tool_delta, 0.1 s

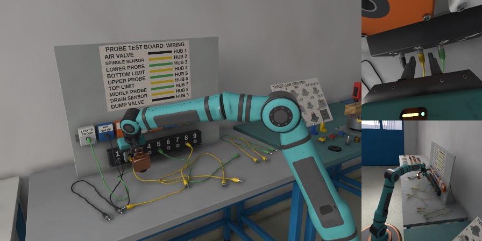R -252 511 1106, -20 89 41, 89 0 45, 33. Base. Camera 582, -2 30 95, 100 5 0

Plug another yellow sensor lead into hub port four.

R498500496
